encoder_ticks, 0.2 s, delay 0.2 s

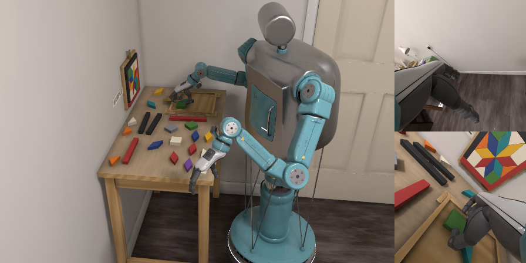R joints -26 28 47 115 39 -67 8, 286 -563 29, 1 1 -100, 86 -50 0, 30, tips 16 16 107, 16 78 108, 6 44 72. L joints 37 26 -23 119 12 -107 44, 507 242 148, 0 0 -100, -95 -31 0, 96, tips 15 12 123, 21 -106 124, 4 -106 125. Torso joints 306. Base. Camera 966 1262 1052, -33 -78 -53, -92 39 0
1754,2361,2579,3361,2494,1291,2135,30,16,16,107,16,78,108,6,44,72,2470,2346,1785,3403,2190,828,2552,96,15,12,123,21,-106,124,4,-106,125,306,0,0,2048

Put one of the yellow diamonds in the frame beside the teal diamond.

1779,2448,2618,3289,2551,1258,2118,23,17,22,105,17,72,106,6,44,73,2470,2346,1784,3403,2190,828,2552,96,15,12,123,21,-106,124,4,-106,125,306,0,0,2048
